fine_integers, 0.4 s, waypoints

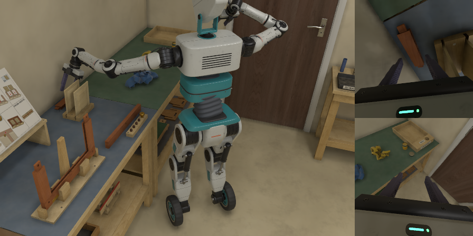R 494 -302 377, 70 0 -72, 0 -100 0, 72. L 448 737 75, -9 41 -91, -80 -57 -18, 72. Base. Camera -1571 822 1194, 77 -31 -56, -36 -93 2
49394,-30243,37685,-29065,-17,-11807,7158,44850,73690,7485,-24959,12288,3761,7160,0,0,0

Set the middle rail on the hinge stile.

49391,-30238,37688,-29065,-19,-11808,7158,44534,75725,2383,-25058,12305,3642,6360,4,-1,-1
